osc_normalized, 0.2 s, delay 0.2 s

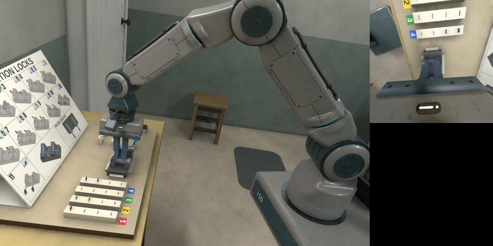R 563 -207 908, 0 0 -100, 98 -21 0, 9. Base. Camera 572 464 1390, -23 -85 -47, -97 19 14

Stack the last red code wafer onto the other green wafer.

[0.072, 0.107, 0.014, 0.000, 0.000, 0.000, 0.83, 0.000, 0.000, 0.000]
